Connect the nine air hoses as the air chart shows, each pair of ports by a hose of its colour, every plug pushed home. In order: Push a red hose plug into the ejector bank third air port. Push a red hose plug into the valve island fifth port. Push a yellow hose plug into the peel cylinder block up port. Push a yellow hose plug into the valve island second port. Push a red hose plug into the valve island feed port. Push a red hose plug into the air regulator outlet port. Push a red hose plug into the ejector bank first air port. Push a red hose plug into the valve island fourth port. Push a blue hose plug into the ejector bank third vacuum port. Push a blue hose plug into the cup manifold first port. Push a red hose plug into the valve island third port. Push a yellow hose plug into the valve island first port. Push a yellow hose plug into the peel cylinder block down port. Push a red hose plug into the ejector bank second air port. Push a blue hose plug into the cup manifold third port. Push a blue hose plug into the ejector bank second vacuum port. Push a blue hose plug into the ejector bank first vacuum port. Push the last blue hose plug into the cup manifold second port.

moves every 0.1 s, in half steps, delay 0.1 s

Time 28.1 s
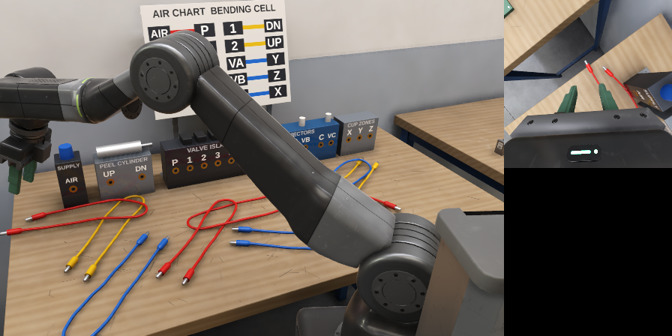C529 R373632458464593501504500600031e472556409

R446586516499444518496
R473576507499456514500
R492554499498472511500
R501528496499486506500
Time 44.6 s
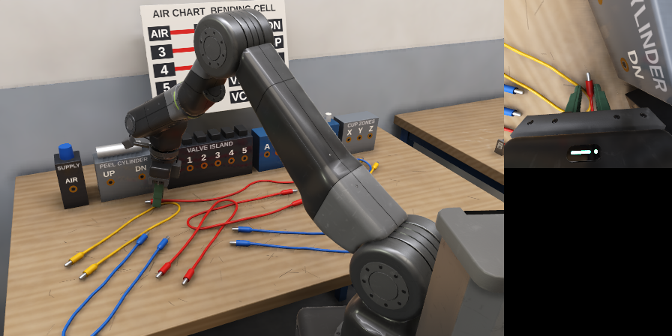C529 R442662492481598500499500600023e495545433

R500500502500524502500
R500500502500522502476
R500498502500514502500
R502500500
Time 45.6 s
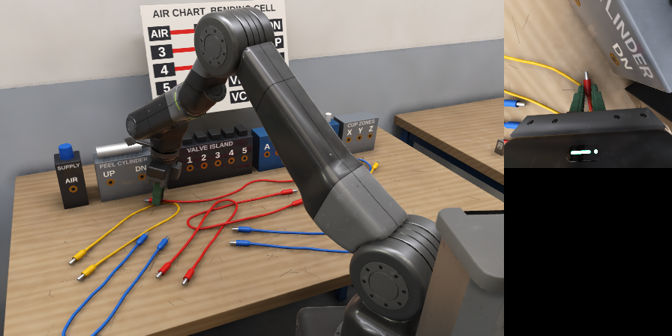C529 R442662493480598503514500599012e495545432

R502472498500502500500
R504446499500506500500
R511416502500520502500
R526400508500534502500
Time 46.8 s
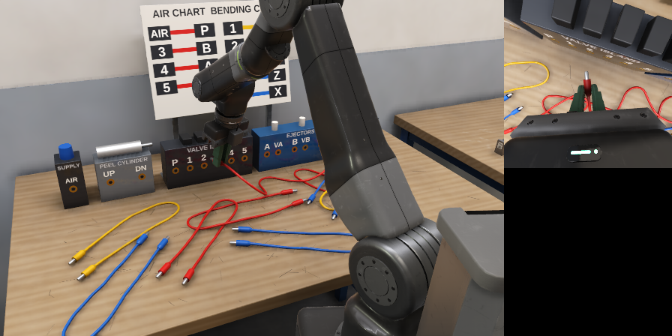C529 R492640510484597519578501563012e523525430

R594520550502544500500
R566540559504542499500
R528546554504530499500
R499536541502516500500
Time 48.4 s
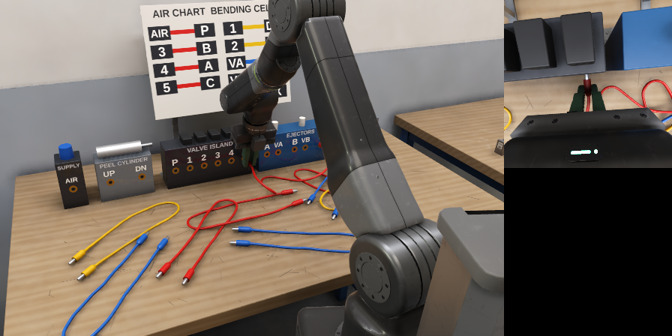C529 R500650527489596526593500538012e524534443

R493498518
R495498517
R496498513
hold
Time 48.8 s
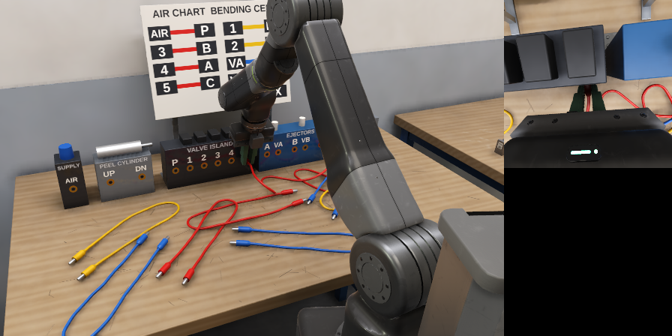C529 R500650528489596525592501538012e523536444

R500498502
R501498496
R503498495
hold
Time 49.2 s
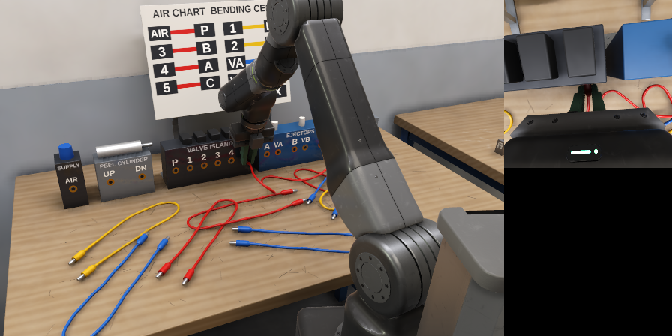C529 R500650528489596526592500538012e523535443

hold
R503498495500500500515
hold
hold
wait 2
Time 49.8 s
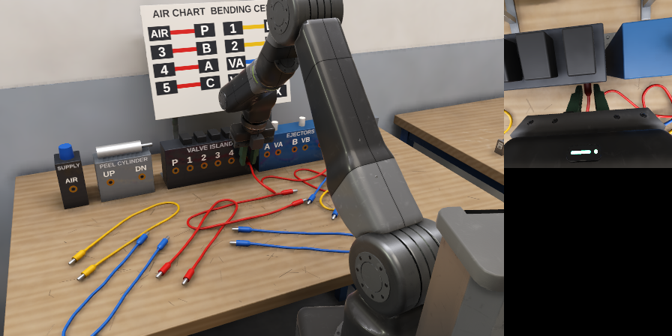C529 R500650528489596526592500538027e524535443

hold
R501484496
R504460489500498500500
R505436473500486500500
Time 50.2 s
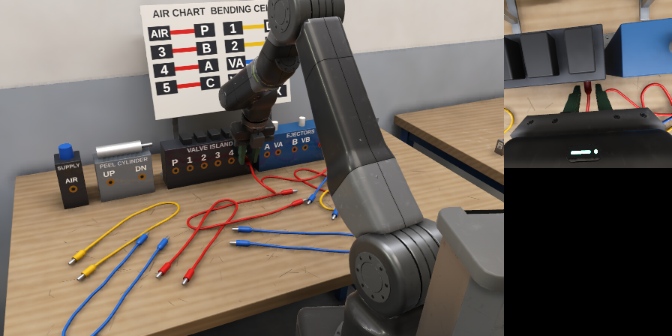C529 R500645526488596526592500540027e525533441

R501418449500466500500
R479426427500450500500
R445458410500444500500
R422486404498444498500
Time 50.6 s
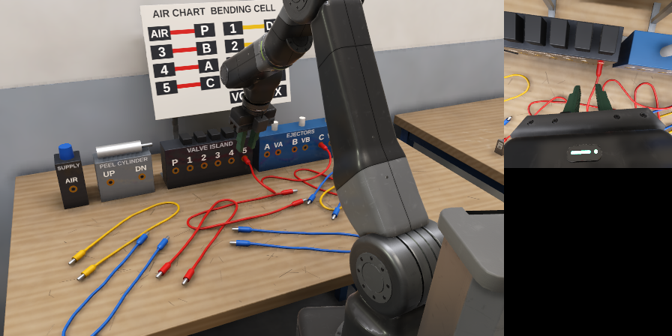C529 R495633512481596521575500567027e528522428

R413498402498444498500
R413502402500444500500
R415500402500444500500
R415500402498446500500
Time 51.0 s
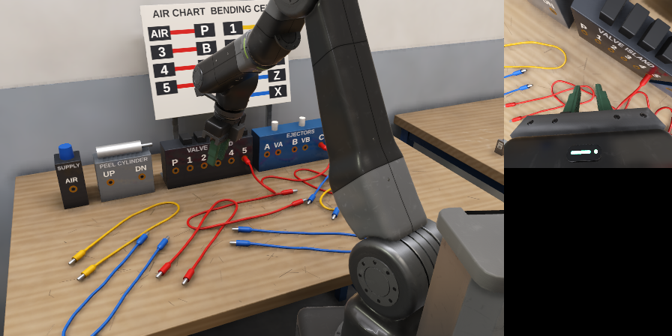C529 R473633489474596510536500593027e523519419

R415500400498446500500
R415500402498444500500
R415500402500444500500
R415500402500446500500
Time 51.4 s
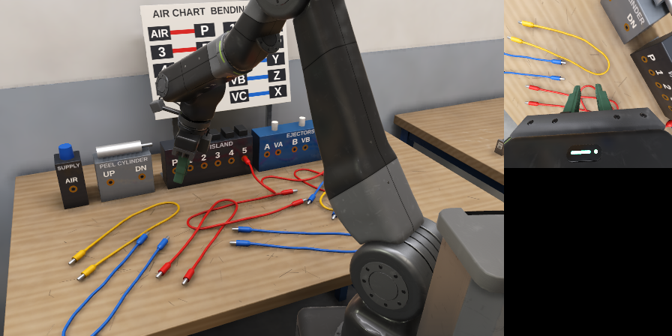C529 R456633470473596500500500600027e516519411

R417500401498446500500
R419500403498446500500
R417500403500446500500
R417500403500446500500
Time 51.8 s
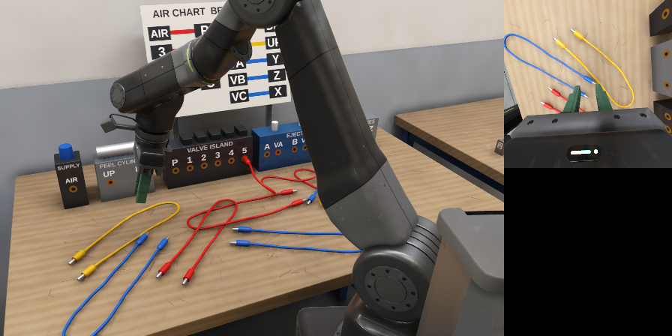C529 R437634448476597489459500591027e507521405

R420502405498444500500
R427522414498440500500
R440552427500436500500
R462568450500444502500
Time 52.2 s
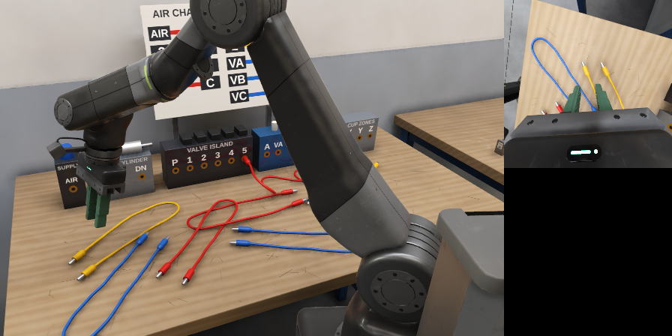C529 R420642428485597479420501559027e494528400

R486564476498460502500
R501544494500478500500
R502520500500492500500
hold
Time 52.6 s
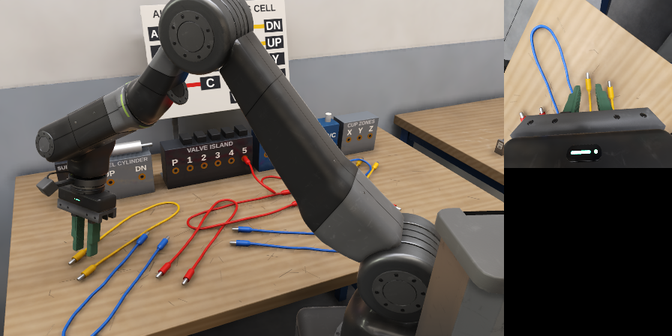C529 R419650427488597477412501547027e487534401

hold
hold
R504522499
R504548499500498502500
R502558502
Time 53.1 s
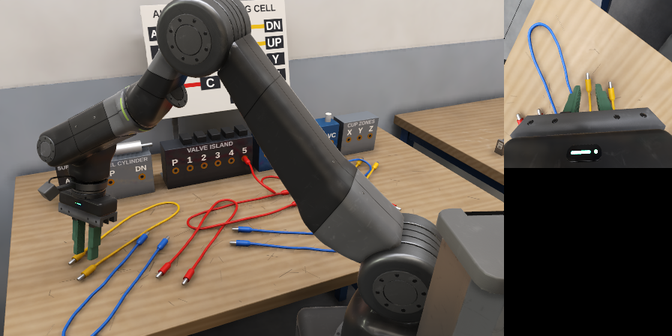C529 R419655427488596477411500547027e485536402

R504550501502498500472
R504528499502500500500
R502508498
hold
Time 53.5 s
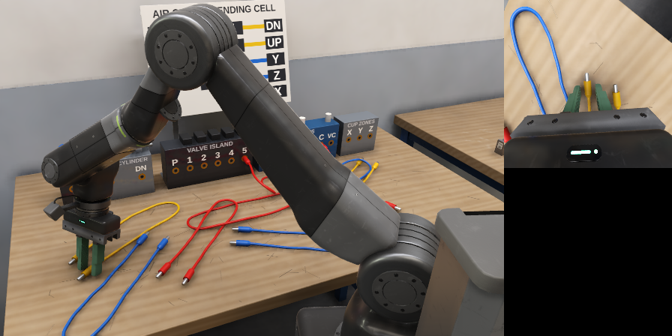C529 R419662427488597477411500546013e482540403

hold
R502498500
hold
R502496500
R502490500
R502472500500506500500
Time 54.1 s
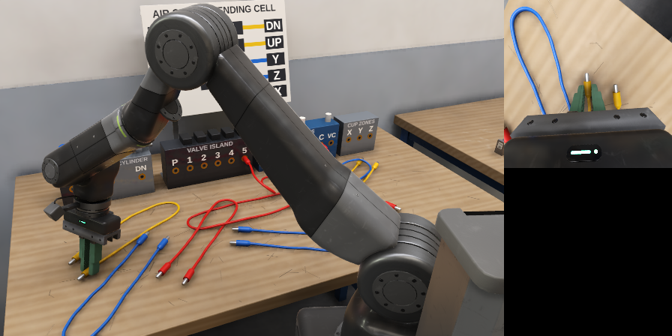C529 R419661427488597477411500546012e482539403

R500450500500516500500
R499422504500544500500
R499408514500574500500
R499426541500588500500
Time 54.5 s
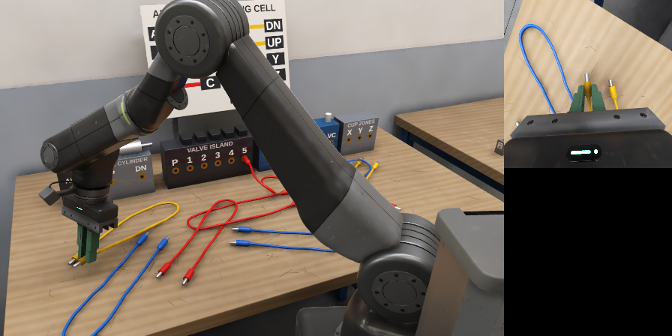C529 R419649428483597481425500567012e491530400

R500456567500592500500
R500478591500594500500
R503490607500596500500
R504498613502596500500
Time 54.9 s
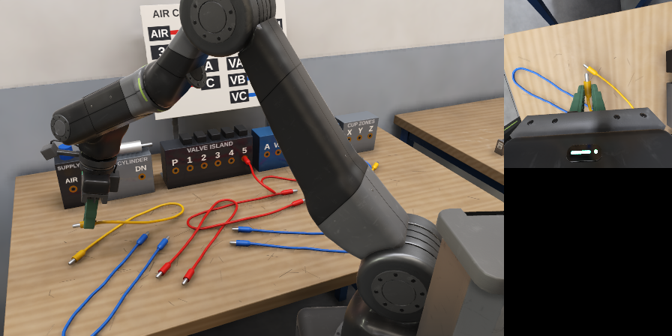C529 R419640444475597496486500599012e495529403

R504500613502594500500
R504500611502594502500
R505506607502596502500
R499524596502594500500
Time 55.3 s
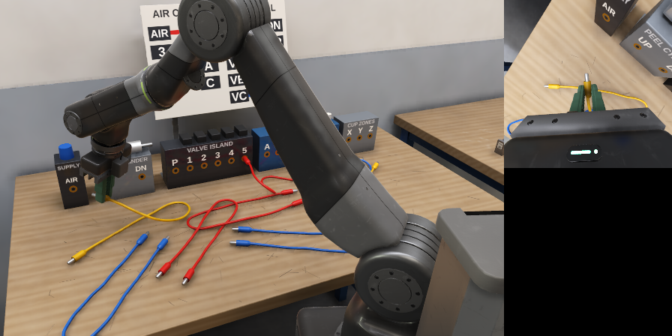C529 R419641472480597516563500578012e491535411

R493540583500588500500
R489542563502562500500
R489534543502534500500
R494518521
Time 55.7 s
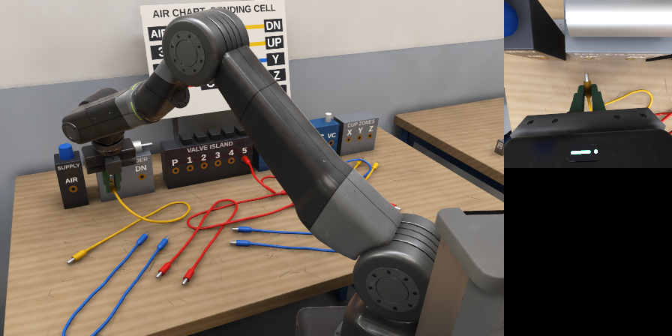C529 R417649486491597524591499540012e483547419

hold
R502498498
hold
hold
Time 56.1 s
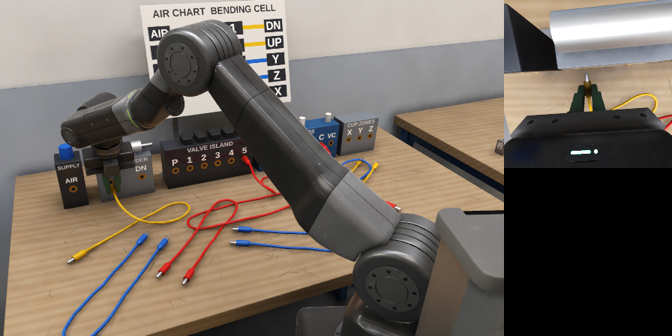C529 R417650487490597524592499539012e483548419

hold
R499498504498502500500
R496498509498504502500
R495498515
R493496518
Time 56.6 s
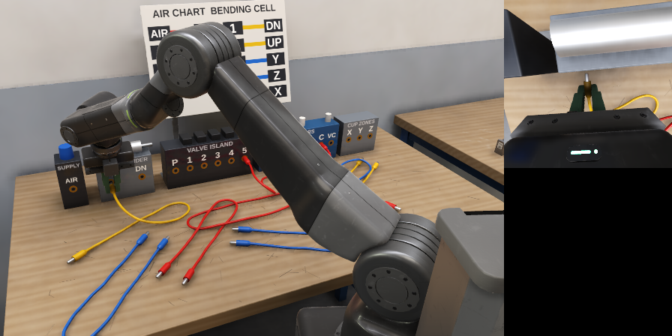C529 R416650489490597523593500538012e482550421

R493498518
R493498519500500500500
R493498518
R493500518
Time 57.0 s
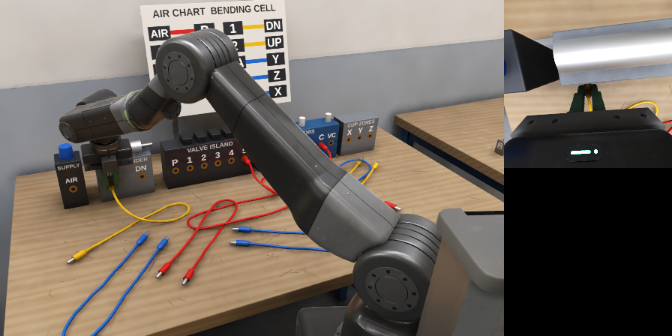C529 R414650492491597522593500538012e481553423

hold
hold
R501500504
R502500498
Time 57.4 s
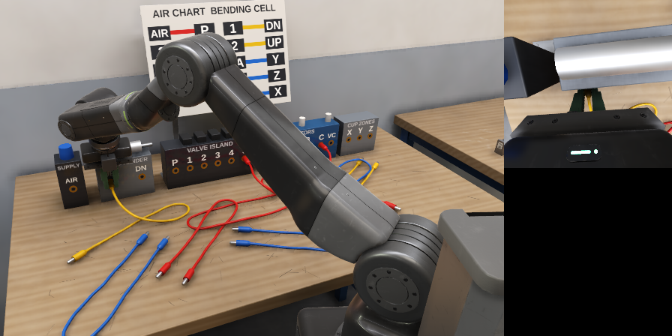C529 R414650493491597522593500538012e481553423

R504498497
R504498497
hold
hold
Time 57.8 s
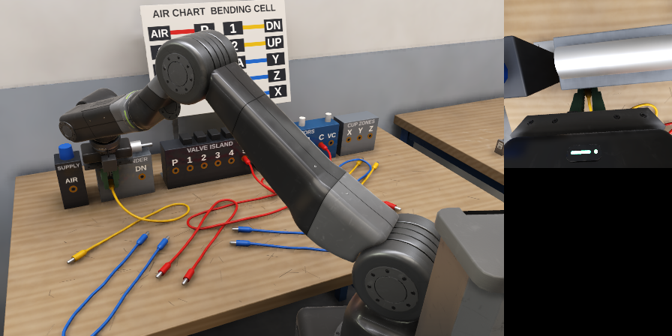C529 R414650493490597523593501538012e481552423

hold
hold
R503498495
hold
hold
R503498495500500500516
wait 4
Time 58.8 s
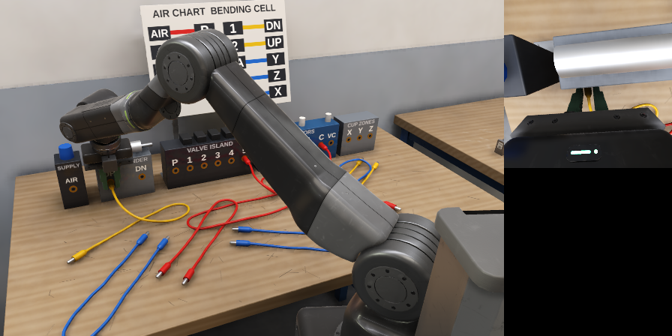C529 R414650492490597523592501538028e481552422

hold
R503486495
R504464491500496500500
R508440478500478500500
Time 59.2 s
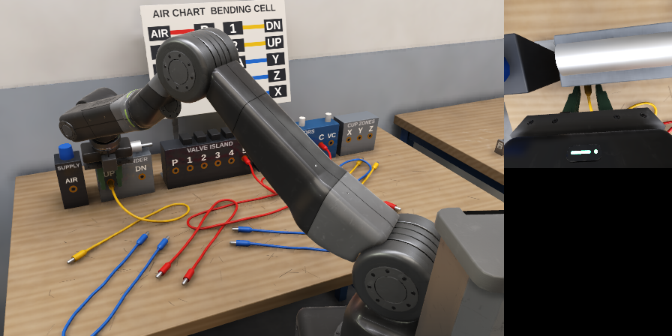C529 R415645491489597523591500541028e482550422

R511424459500450500500
R507430440500428500500
R498456419500416500500
R491482404500412500500
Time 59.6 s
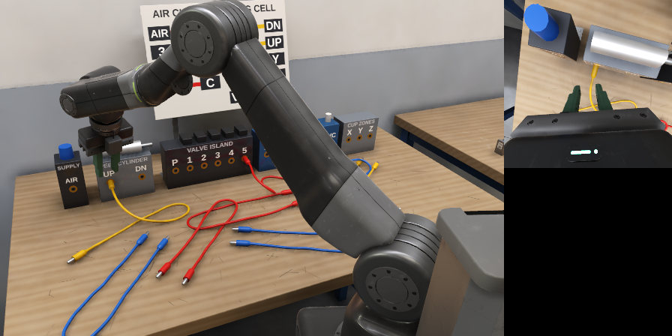C529 R415634479480597516562500578028e490537415

R487494397500410500500
R485498393500410500500
R486502391500410500500
R488508399498410500500
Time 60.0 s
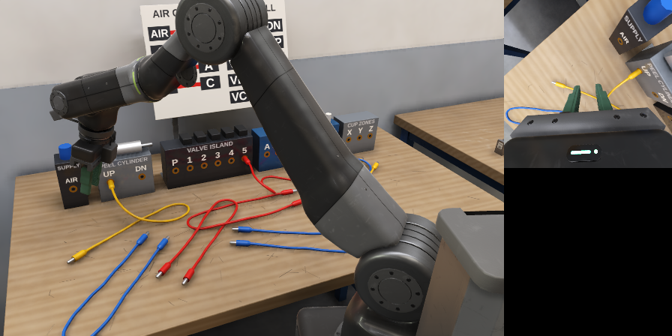C529 R412634456474597500499500600028e492532407

R492518410498410500500
R495536430500412500500
R499556449500414500500
R501560471498424500500
